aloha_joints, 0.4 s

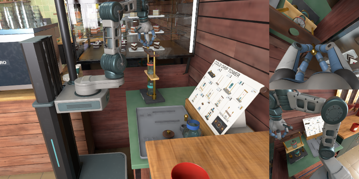R joints -3 -48 -4 96 -4 72 -37, 456 310 386, 17 24 -96, -5 97 23, 19, tips 0 -19 157, 18 0 157, 0 18 158, -20 0 157. Torso joints 591. Camera 300 -1021 625, 3 91 -41, 100 -6 -4
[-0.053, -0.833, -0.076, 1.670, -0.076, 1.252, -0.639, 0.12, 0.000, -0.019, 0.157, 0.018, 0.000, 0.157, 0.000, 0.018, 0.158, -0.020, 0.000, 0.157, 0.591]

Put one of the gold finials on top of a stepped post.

[-0.048, -0.840, -0.080, 1.709, -0.066, 1.216, -0.646, 0.02, 0.000, -0.009, 0.153, 0.003, 0.000, 0.150, 0.000, 0.002, 0.150, -0.005, 0.000, 0.150, 0.591]
